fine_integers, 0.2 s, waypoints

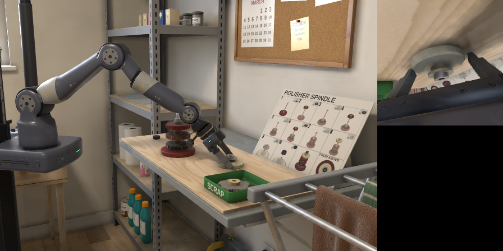R 801 45 870, 65 4 -76, -6 100 0, 110. Base. Camera 950 -1282 1277, -22 95 -21, 97 22 0
80108,4528,87040,-756,24305,303,10987,0,0,0

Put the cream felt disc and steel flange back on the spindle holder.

80106,4550,87017,-756,24302,303,8887,-2,-1,1
